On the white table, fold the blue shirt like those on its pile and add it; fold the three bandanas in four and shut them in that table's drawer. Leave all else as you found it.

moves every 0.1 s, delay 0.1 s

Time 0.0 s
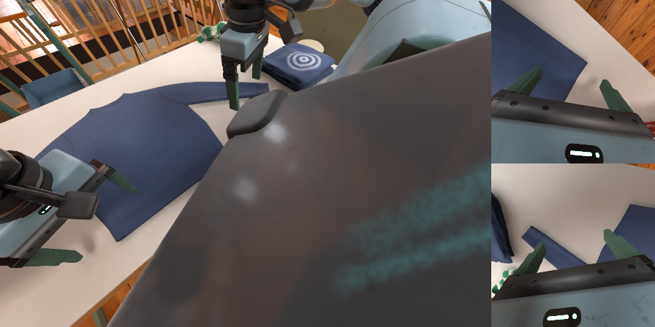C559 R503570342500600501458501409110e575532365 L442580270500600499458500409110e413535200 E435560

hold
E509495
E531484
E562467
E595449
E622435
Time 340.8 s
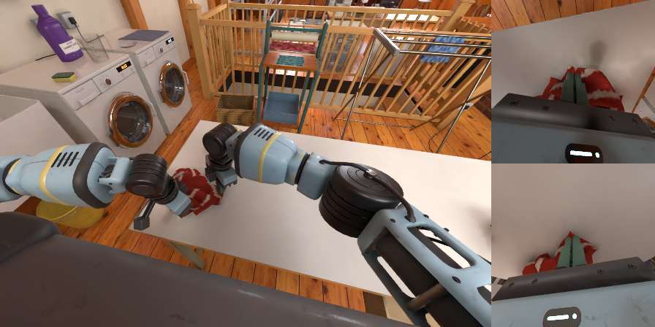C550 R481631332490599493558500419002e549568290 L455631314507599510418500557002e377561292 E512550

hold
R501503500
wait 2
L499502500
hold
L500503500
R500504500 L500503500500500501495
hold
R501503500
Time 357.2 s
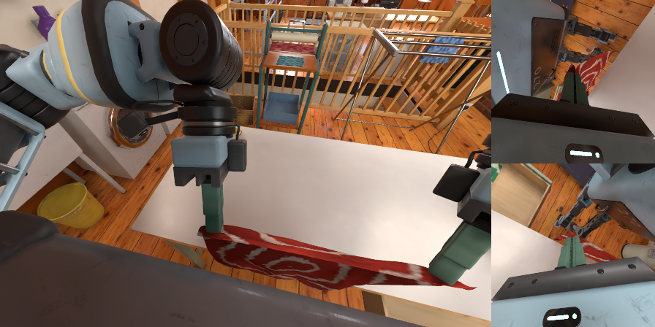C550 R561564265480587455422458454002e635534249 L494564279502582443508557582002e417535317 E512550

R506500529504500499500 L506500529504500499500
R506500530504500499500 L507500530505500499500e504496501
R506500529504500499500e495496508 L506500529505500499500e505496501
R506499527505500499500 L506500527504500499500e506497501
R505499526505500499500 L505499525504500499500
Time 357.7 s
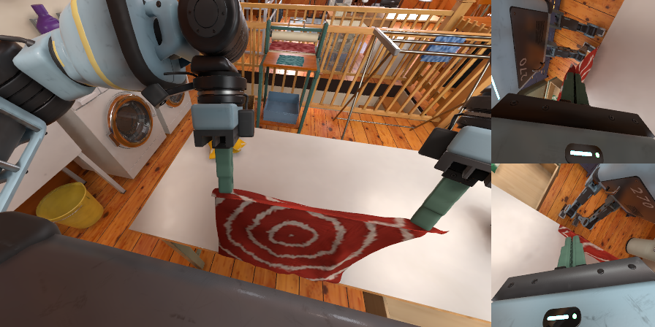C550 R564563279481590460421462452002e632533253 L496563293504586449508551586002e419533317 E512550

R505502525504500499500 L505501525504500500500
R505502524504500499500 L505502524504500499500
R505502524504500499500 L505502524504500499500
R505502524504500499500 L505502523504500499500
R505502523504500499500 L505503523504500500500
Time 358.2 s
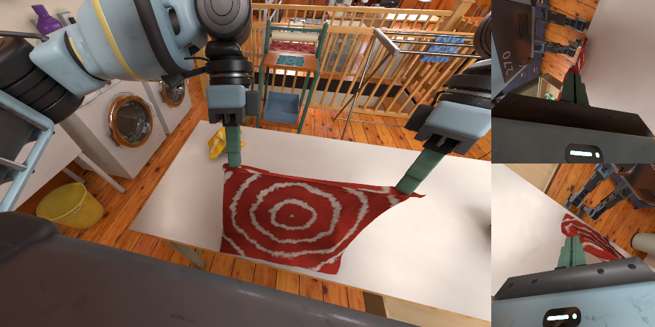C550 R567564294483593468421468449002e629533258 L500564308505589456509544589002e423533318 E512550

R505503522504500499500 L505504523504500500500
R505505522504500499500e496494504 L505504522504501499500e507498501
R505507522505500499500e496490502 L504507521504501499500e503498500
R504509522505500499500e497494503 L504509521505500499500
R504512521505500499500 L505512521505500499500
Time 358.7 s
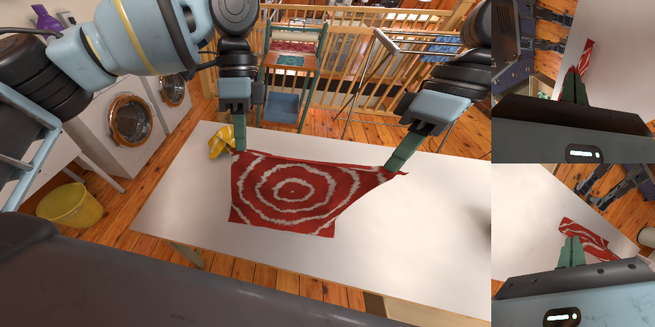C550 R570567306484596475420473446002e626530261 L502567320506593463510537592002e427532318 E512550

R505514521505501499500 L505514520505500499500
R504516519505501499500 L504516518505500499500
R503516516505500499500 L503516517505500499500
R503517515504500499500 L503517515504500499500
R503519514503500500500 L503519514503500499500
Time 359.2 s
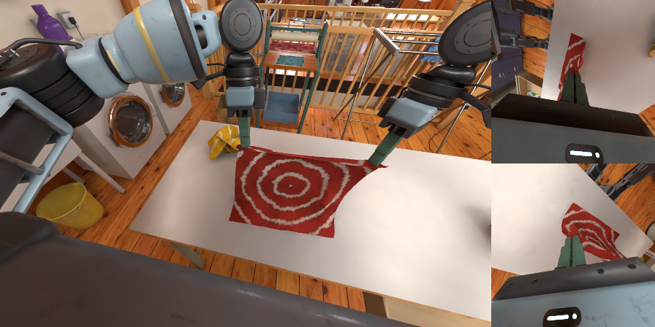C550 R572575316486598483419479445002e625534263 L504575330508595470511529595002e429536319 E512550

R503521513503500500500 L503521513503500499500
R503521513504500499500 L503521512504500499500
R502521512504500499500 L502521511504500499500
R502521511504500499500e499506501 L502521511504500499500e501506501
R502522510504500499500 L502522510504500499500e499506500
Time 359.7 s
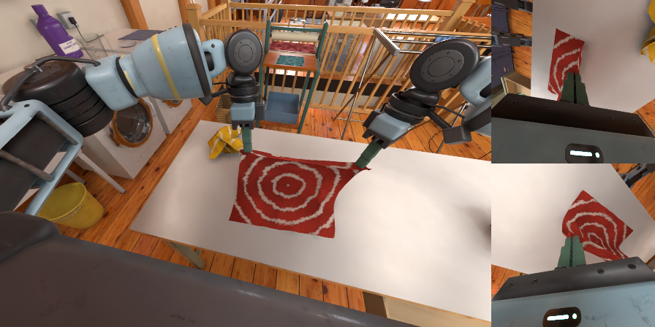C550 R573587323487599490419483443002e624539265 L506587337509597477511522597002e430541320 E512550

R502521509504500499500 L502521509504500499500
R502518507503500499500e500512501 L501517507
R501512505502500500500 L501512505502500500500
R500506502 L501507502502500500500
L500502500
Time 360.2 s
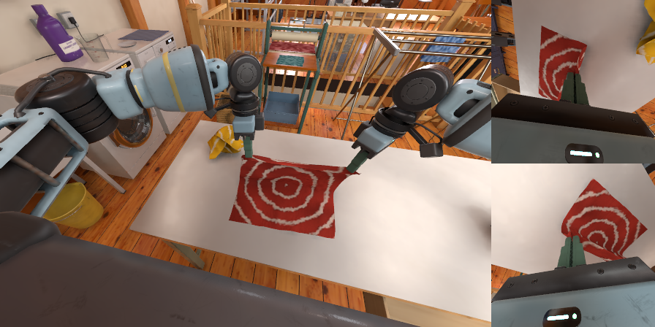C550 R574595326488599494419487442002e624543265 L506595340510598481511518598002e430544320 E512550

hold
hold
hold
hold
hold
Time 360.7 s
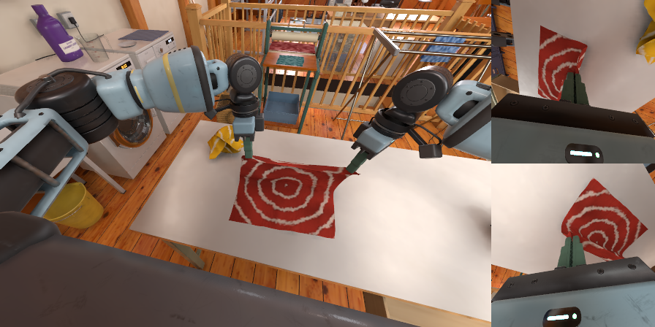C550 R574595326488599494419487442002e624543265 L506595340510598482511517598002e430544320 E512550

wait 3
R499502504501500499500 L499502503
R498505508 L497505506501500499500
R496508513502500499500 L495508509502500499500
R495510514503501499500 L493510510503500499500
R495511507503500499500 L494512503503500499500
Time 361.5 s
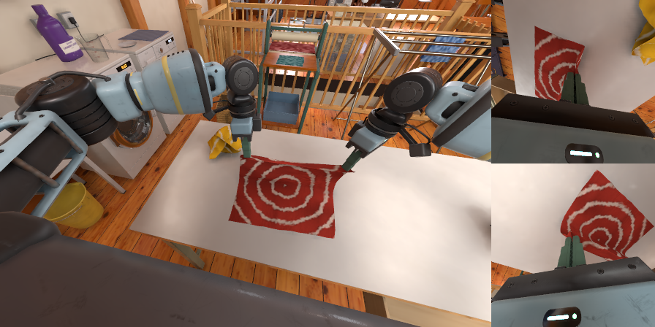C550 R572598331489599497419490442002e622544268 L504598343511598484512515598002e428546320 E512550

R495512497504500499500 L495512495504500499500
R496512489505500499500 L496511488505500499500
R497512484505500499500 L496511484505500499500
R497512483504500499500 L496513483504500500500
R497513484503500500500 L496514484503500500500e491502498
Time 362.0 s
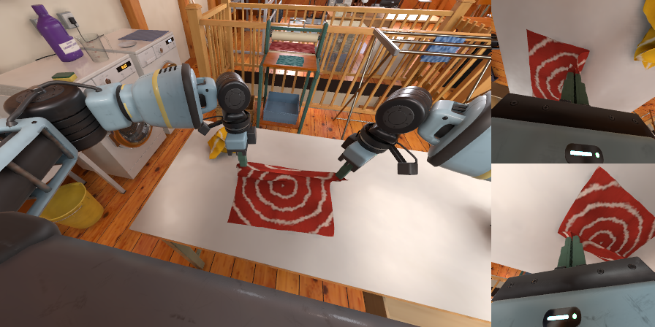C550 R570605325491599505419496442002e626547264 L502605337513599492512506599002e421549319 E512550

R497514484502500500500 L497513485502500499500
R497514484502500499500 L497512485502500499500
R497513484502500499500 L496514484502500500500
R497513485502500500500 L496513484503500500500
R497514485502500500500e505504492 L497513485503500499500
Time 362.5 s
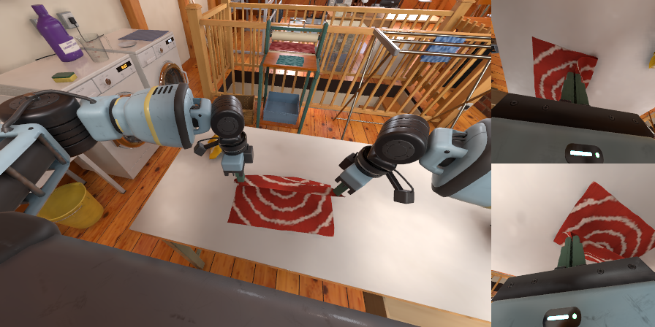C550 R568612317492599510419499441002e629551259 L500612329514599497512502599002e417552317 E512550

R497514484502500499500e505504492 L497514485502500499500
R497514485503500499500e505504492 L497514485502500500500
R497515485 L497514485502500500500
R497514485502500500500 L497514485502500499500
R498514485502500499500 L496514485502500499500
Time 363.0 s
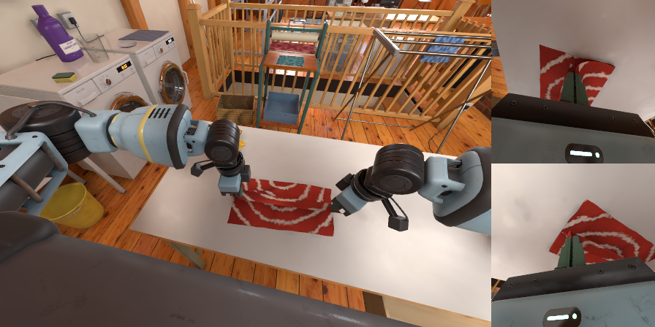C550 R566620308493599514419502441002e632554255 L499620321515599501511497599002e414556316 E512550

R497514485502500499500 L497514485503500500500
R497514486502500500500 L497514486503500500500
R498512488502500500500 L497511488
R499508491 L498508492501500500500
R499504496 L499504496
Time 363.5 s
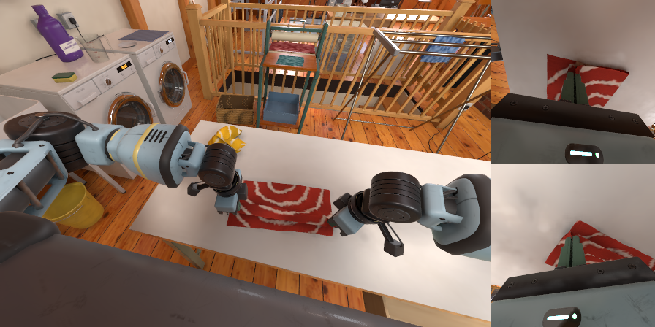C550 R565627302493598518419505442002e633558252 L497627314515599505511494599002e412560315 E512550

hold
hold
hold
R500500499 L499501499
R499502499 L499502498
R499503499 L499503497
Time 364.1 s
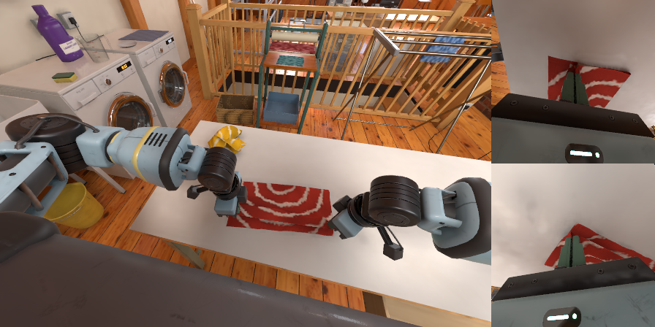C550 R565628301493598518419505441002e633558251 L497628313515599505511493599002e412560315 E512550

R499504498 L498503496
R499504498 L498503495
R498504498 L498503495
R499503499 L498503496
R499502499 L499502497
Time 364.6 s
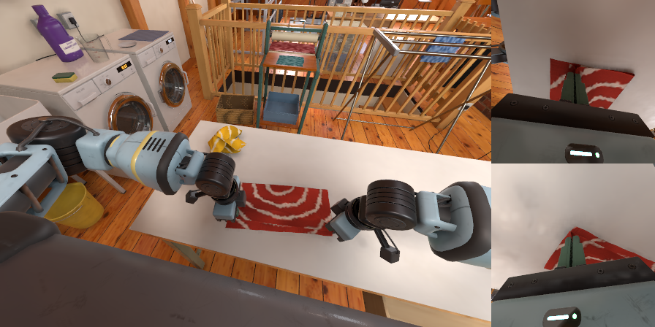C550 R564630300493598518419505441002e633559252 L496629311515599505511493599002e412561314 E512550

hold
R500501499
hold
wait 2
R500500500500500499518 L499500498500500500518
R500500499 L498500496e498496501
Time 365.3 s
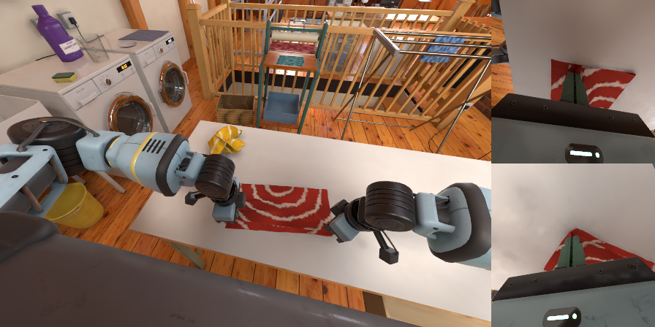C550 R564630300493598518419505442003e633559252 L496630310515599505511493599002e412562314 E512550

R500499498 L498500494
R501499497 L498499493
R502499497 L498499492
R502499496 L498499492500500499500
R502498495 L498498492
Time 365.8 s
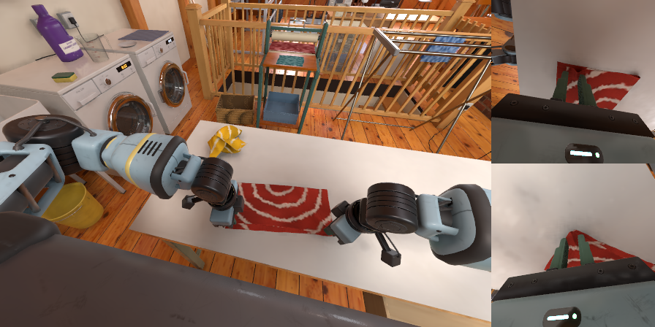C550 R564629298494598518419506441020e633559251 L495629307515599505511493599020e411561314 E512550

R502497495 L498497493
R502495496 L498495496
R502493497 L499493499
R502492498e504491497 L499493500
R502492498e504491497 L499493501
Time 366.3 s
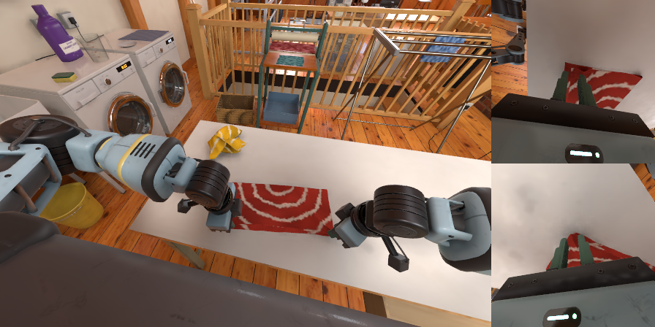C550 R566627296494598518419506441020e635557249 L494626304516599505511493599020e410560314 E512550

R502492498e503496496 L499492501
R502492498e503497496 L499492500
R502492497 L499493500
R502492497 L499493500
R502492498 L500492500
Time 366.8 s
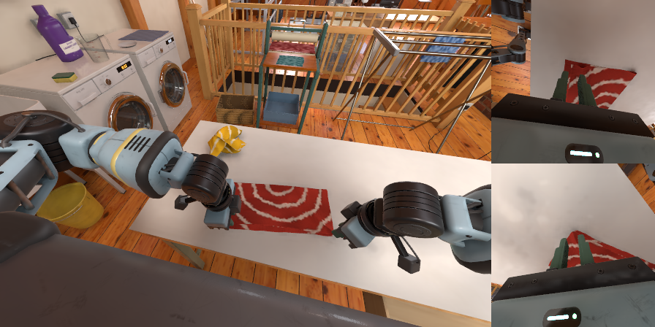C550 R567622295494598518419506442020e636555247 L493623304516599505511493599020e409557314 E512550

R502493498 L500493500
R501494498 L499495501
R501495499 L499496501
hold
hold
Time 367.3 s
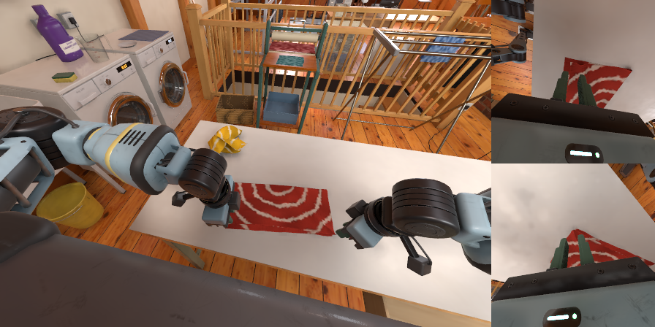C550 R567619294494598518419506442020e637554246 L493620305516599505511493599020e408556314 E512550

hold
hold
R498499499500502500540 L501498502500504501540
R496497498500503500540 L502495505500508501540
R494495497499504501540 L504492508499511501540
R492494497498506501535 L506491511499514502528
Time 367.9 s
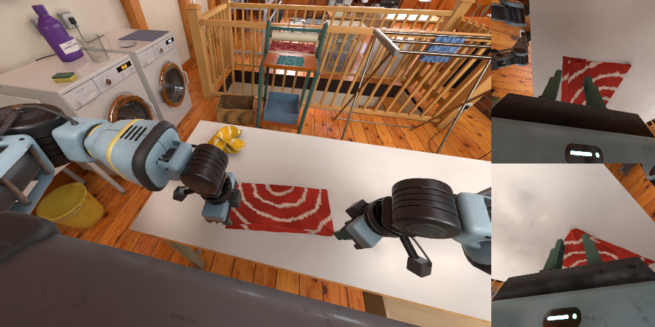C550 R566618293494598518417505445050e636553247 L494617307515599503522494597056e409554315 E512550

R491494498497507500500 L507491512499516502500
R491495498497506500500 L507492511499516502500
R490496499498506500500 L508493511499516502500
R489496499498506500500 L510494511499516502500
R489497500498507500500 L510495512499516502500
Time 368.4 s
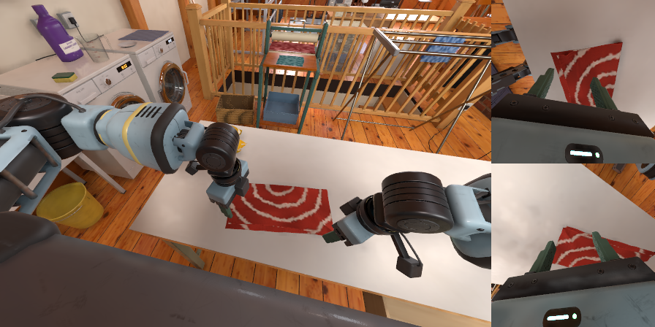C550 R560615292496599514411502455070e633553253 L498613313511599497550497586070e415551317 E512550

R489498500498507500500 L510496512499516501500e514494504
R488498501498506501500 L510497511499516501500
R488498502498506501500 L511498511499516502500
R488500502498507500500 L513499511500516502500
R488501502499507500500e489499514 L514500512500516501500
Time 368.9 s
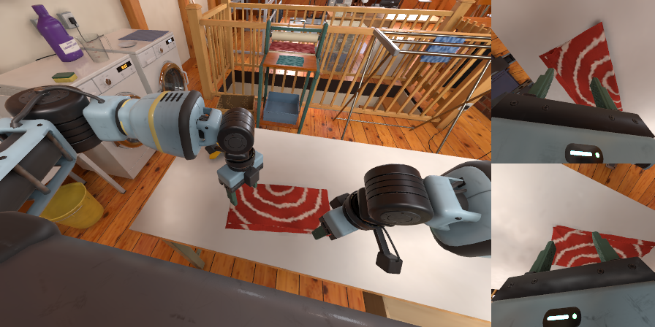C550 R554614293497599511406500467070e628554260 L504612319507600493574500567070e424549319 E512550

R486501503499507500500 L515501513500516500500
R486501504499507500500 L517502514501516500500
R485501505500507500500 L520503514501516500500
R485502505500508500500 L522503513501516500500
R484502506500508500500 L522503513501517500500
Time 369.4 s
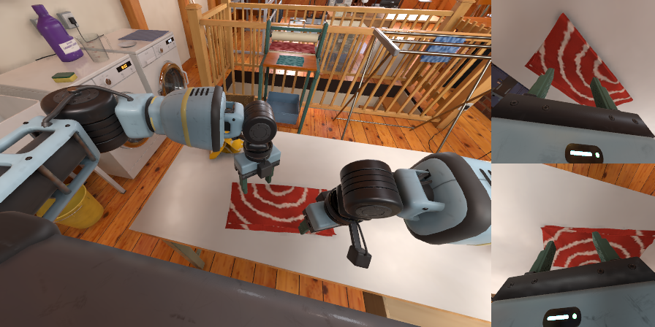C550 R546615295498599510402500481070e621555268 L515613326504600492591500541070e436550320 E512550

R483503506500507500500 L522504512501516500500
R483504506499507500500 L521504511501516500500e526499499
R483504507499507500500 L520505509501516500500
R482504508500507500500 L518506506501516500500
R482506508500508500500 L515508503500516500500
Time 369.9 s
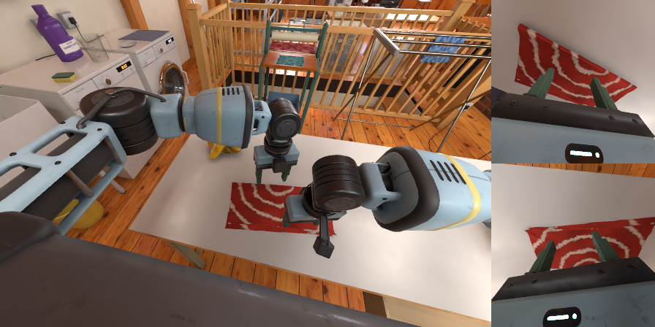C550 R537617299500600509400500495070e612558276 L526615331501600493599500511070e450551319 E512550

R482510509499508500500 L512512501501514500500
R482513510497508500500 L509517499502511500500
R485514510497507500500e482507510 L507518498502508500500
R489513509498506500500e487505507 L504515499502506500500
R494508505 L502509499
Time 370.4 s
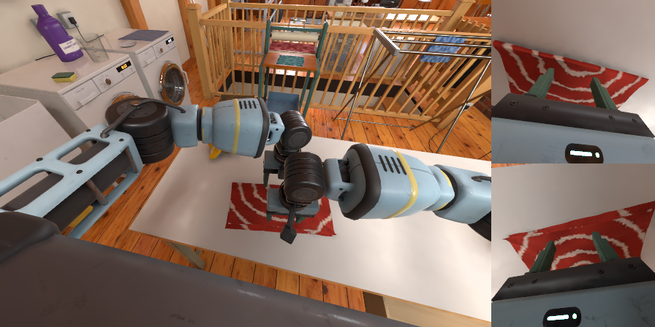C550 R528623304501600505400501509070e602562281 L530623331500600496600500491070e456555318 E512550

hold
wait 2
L500500500
R500502500 L501501500
R501509500 L503509500
R502516501 L506516499
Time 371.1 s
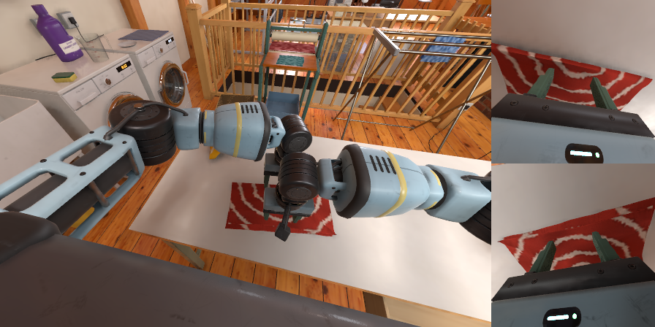C550 R528625304501600505400500509070e602563281 L531624331500600496600500491070e457557317 E512550

R502518501 L506518499
R502516501 L504516499
R501513500 L501513500
R500510500 L499512500500500500500
L498510500
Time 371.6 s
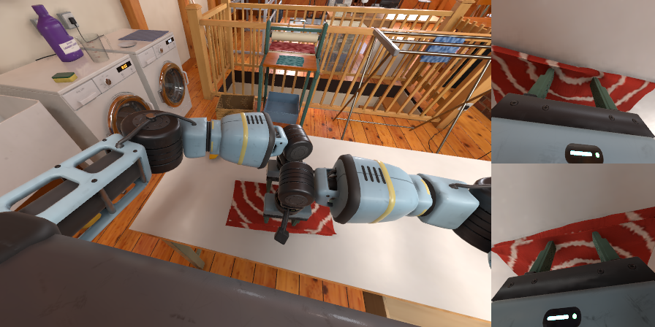C550 R528632305501600505400500509070e602566281 L533631332501600497600499491069e459561317 E512550

R501507500 L498507500
R500506500 L499506500
R500505500
R501504500 L499505500
L498504500
R500503500
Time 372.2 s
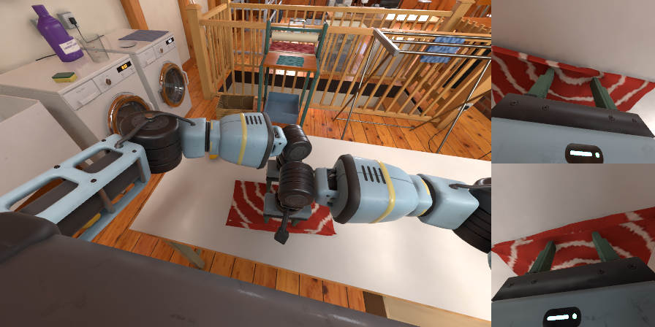C550 R528631305501600505400500509070e602566281 L533631331501600497600499491070e459560317 E512550

L499504500
hold
hold
R501504500500500500490 L499504500499500501490
R501504500500500500490 L499504500499500501490
R500504500500500500490 L499505500500500501490
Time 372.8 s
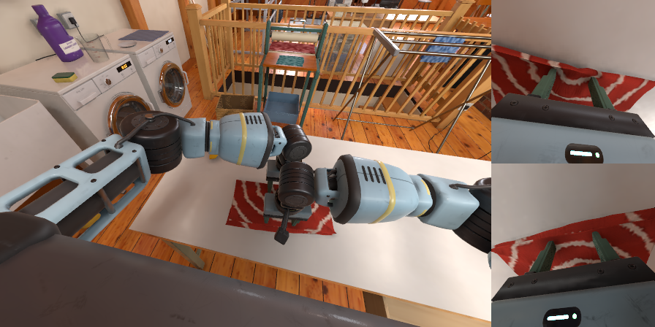C550 R528631305501600505400500509070e602566281 L533631331501600496600498491060e459560317 E512550

L498505500500500501490
L498505500500500502490
R501504500499500500490 L498505501499500502490
R501504500499500500490 L498505501499500501490
R500504500500500500490 L498505500500499501490
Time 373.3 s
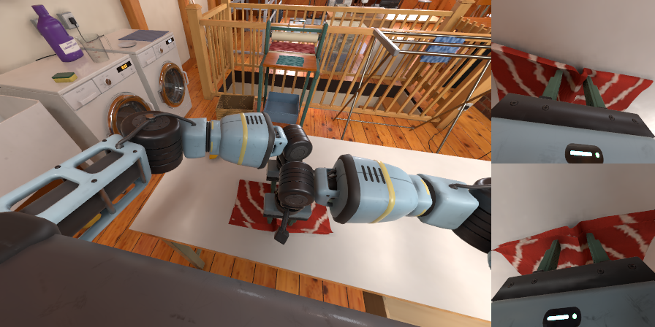C550 R528631305501600505400500509051e602566281 L533631331501600496600499490040e459560317 E512550

R500504500500500500490 L498505500500499501490
R501504500500500500490 L498505500499500501490
R501504500500500500490 L498505500499500501490
R500504500500500500490 L498505500500500501490
R500504500500500500490 L498505500500500501490
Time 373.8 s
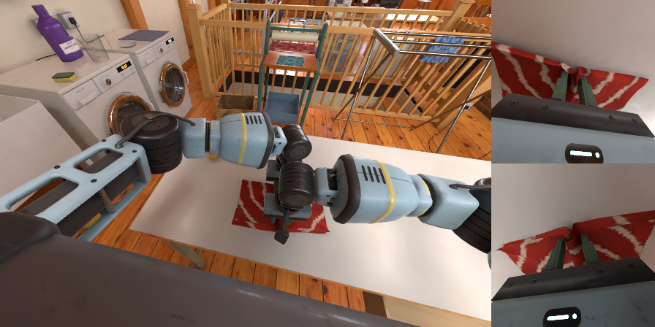C550 R528631305501600505400500509025e602566281 L533631331501600497600499490013e459560317 E512550

R501504500500500500490 L498504500499500501494
R501504499500500500490 L499505500499500501494
R500504499500500500492
R500504500499500500494
R501504500499500500495
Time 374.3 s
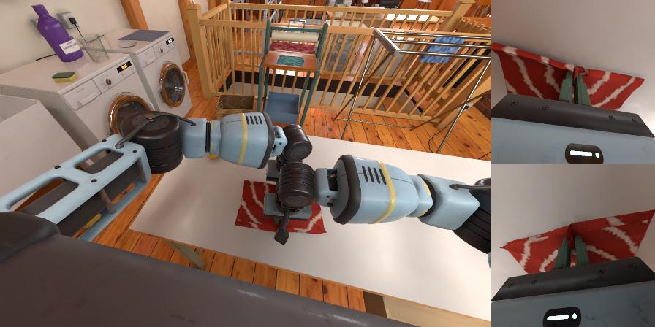C550 R528631305501600505400500510010e602566281 L533631331501600496600499490006e459560317 E512550

R501504500500500500495 L499504500500500501490
R500505500500500500495
hold
R501504500 L499505501499500500500
hold
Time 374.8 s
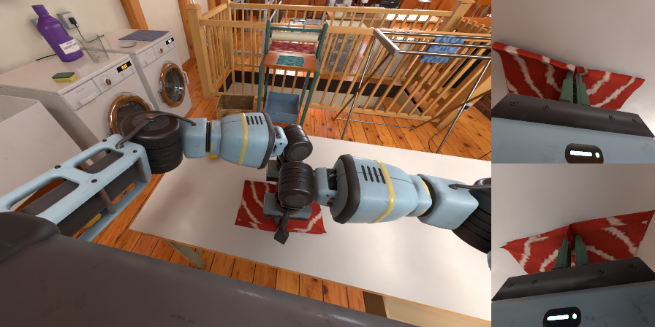C550 R528631305501600505400500510010e602566281 L533631331500600497600499490004e459560317 E512550

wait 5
R500505500 L499504500
hold
L499505501
R501504500
hold
hold
hold
hold
R500503500 L499504501
R500502500 L499503501
R501501500 L499502500
L499501500
R500500500 L500500501
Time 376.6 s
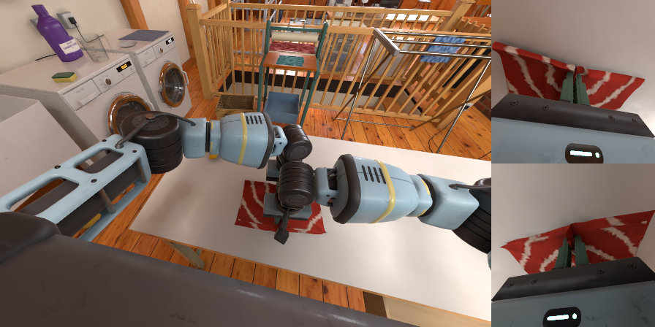C550 R528631305501600505400500510009e602566281 L533631331500600496600499490003e459560316 E512550

hold
R500500499 L500499500
R500499499
R500497500 L500497500
R500494500 L500494501
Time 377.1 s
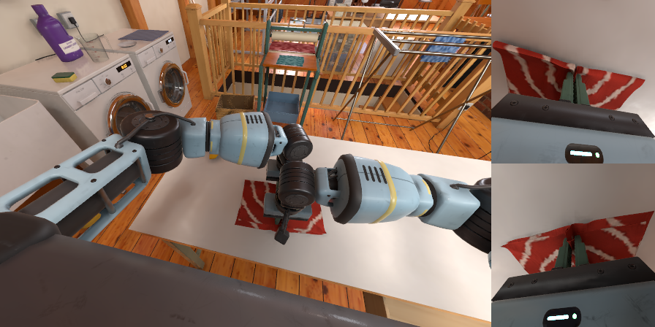C550 R528631304501600505400500510008e602566280 L533630331500600496600500490003e459560316 E512550

R500491500 L499490501
R500488500 L499488500
R500487500 L500488500
R500489500 L501489500
R500494500 L500494500
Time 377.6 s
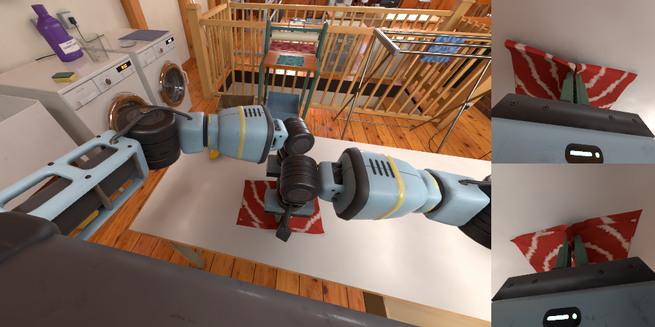C550 R528625305501600505400500510008e602563281 L533624331500600496600500490003e458557317 E512550

hold
hold
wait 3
L501501499
hold
hold
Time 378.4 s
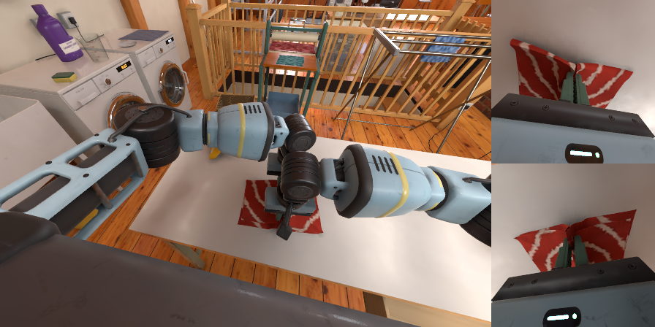C550 R528624305501600505400500510008e602563281 L533623331500600496600500490003e458557317 E512550

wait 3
R500495500 L500495500
R500489500 L500489500
R500483500501500500500 L500482500499499500500
R500479500 L500479500
R500477500e501485502 L500477500499500501500e501485501
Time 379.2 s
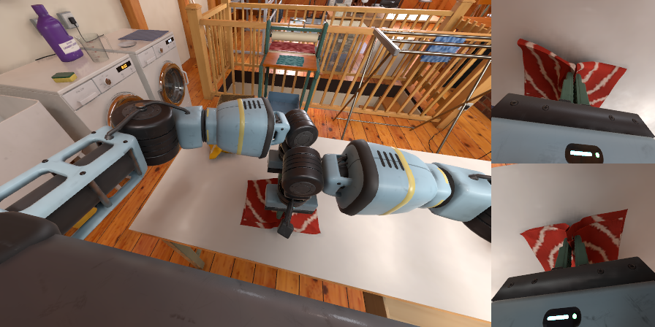C550 R528619305501600505400500510008e603561281 L533619331500600495600499491003e458555317 E512550

R500477500500499500500 L500477500499500501500
R501477499501498500500 L500477500499499500500
R500477499 L499477499499498500500
R500476498500498500500 L499476498
R500477497500498500500 L498477497499498500500
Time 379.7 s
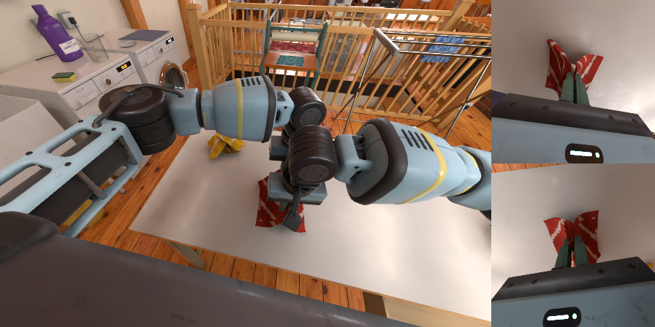C550 R528607305500600507400500508008e603554282 L533606331500600494600500493003e457548318 E512550

R500477497501498500500 L498477496
R500478496 L498478496499498500500
R500482496500499500500 L498482497
R501488498500499500500 L499488497500499501500e498490499
R500494499500499500500 L500494498
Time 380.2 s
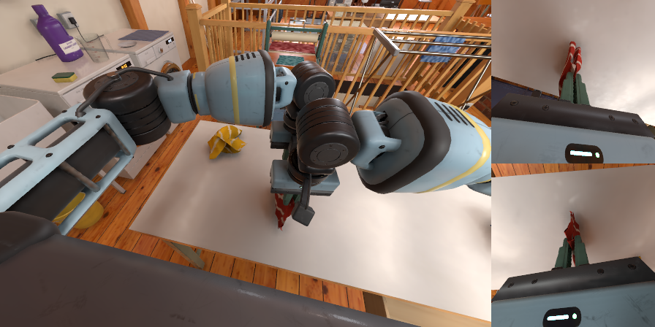C550 R528594303500600508400500505008e604547282 L532594329500600492600500496003e456542318 E512550

hold
hold
hold
hold
hold
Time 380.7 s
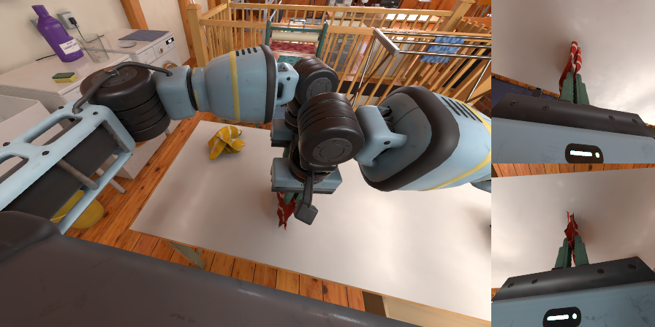C550 R528594303500600508400500504008e604547282 L532593328499600492600500496003e456541318 E512550

hold
hold
hold
hold
hold
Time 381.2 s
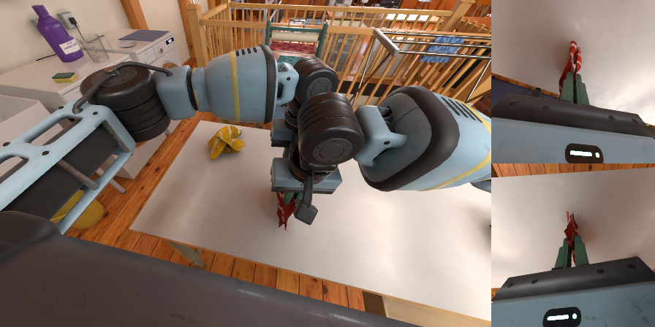C550 R528594303500600508400500504008e604547282 L532593328499600492600500496003e456541318 E512550

hold
hold
hold
hold
hold
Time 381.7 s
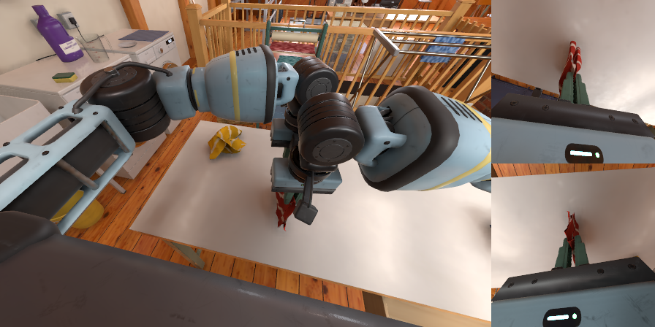C550 R528594303500600508400500504008e604547282 L532593328499600492600500496003e456541318 E512550

hold
hold
hold
hold
hold
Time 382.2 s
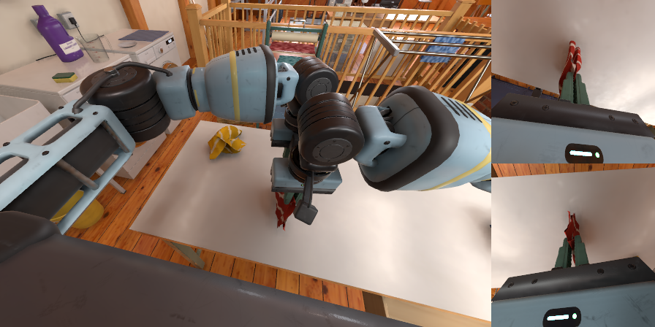C550 R528594303500600508400500504008e604547282 L532593328499600492600500496003e456541318 E512550

hold
hold
hold
B500499497
B499498490
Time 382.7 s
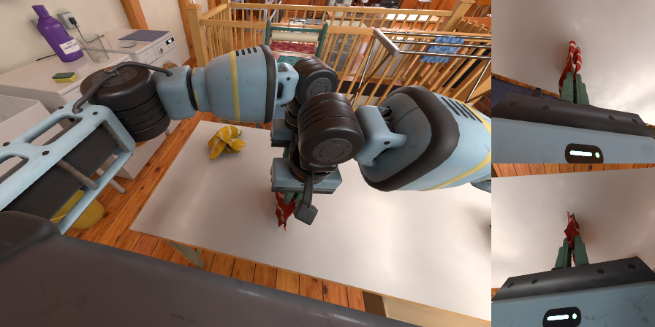C550 R528594303500600508400500504008e604547282 L532593328499600492600500496003e457541318 E512550

L500500500 B499496478
B498494466
B497492454
B497491445
B496490437
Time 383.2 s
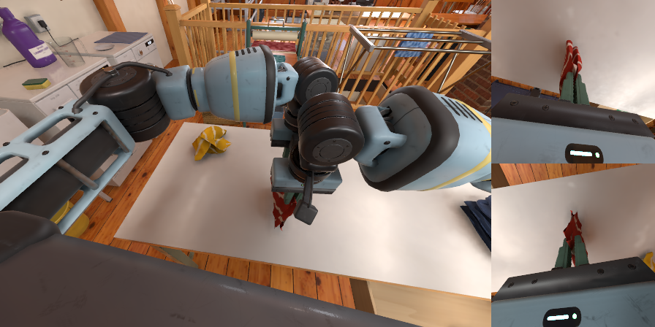C550 R529594302500600508400500504008e606547280 L532593328499600492600500496003e459541319 E512550

B496489431
B495488427
B495487424
B495487424
B496488427
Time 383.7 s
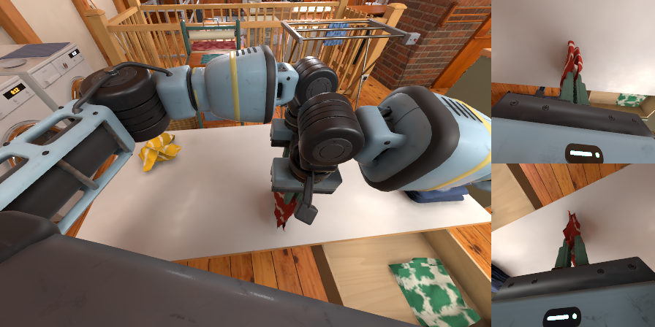C550 R528594303500600508400500504008e607547279 L532593328499600492600501496003e460541319 E512550

B496489431
B496490437
B496491444
B497492454
B498494465
